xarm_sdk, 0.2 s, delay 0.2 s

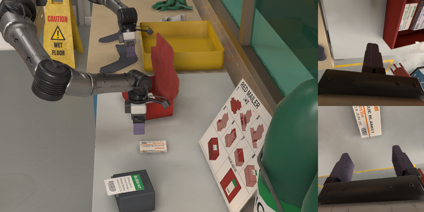R 467 -406 906, 0 0 -100, -1 -100 0, 79. L 457 126 949, 7 -30 -95, 3 -95 30, 0. Camera 413 -1868 1827, 8 86 -50, 100 -8 1
right.set_servo_cartesian([466.6, -405.5, 905.8, 180.0, 0.1, -0.5])
right.set_gripper_position(717)
left.set_servo_cartesian([456.9, 126.3, 948.9, 162.6, -3.3, 2.8])
left.set_gripper_position(0)

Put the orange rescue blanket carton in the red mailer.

right.set_servo_cartesian([509.3, -407.1, 857.9, 180.0, 0.1, -1.0])
right.set_gripper_position(690)
left.set_servo_cartesian([456.9, 126.5, 948.9, 162.6, -3.3, 2.8])
left.set_gripper_position(3)
